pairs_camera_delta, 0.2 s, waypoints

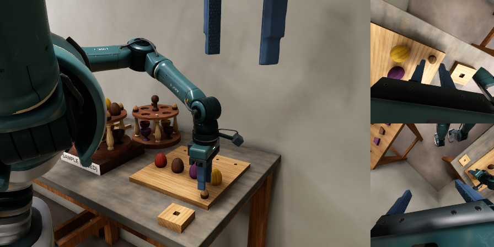R 66 -94 380, 1 94 33, -44 -29 85, 110. L 53 162 832, 0 94 33, -41 30 -86, 35. Base. Camera 492, -1 -94 -33

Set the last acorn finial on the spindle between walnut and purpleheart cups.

R: position x=+0 y=+0 z=+0 | L: position x=+0 y=+17 z=+5 | base forward=+0 left=+0 turn_left=+0.0
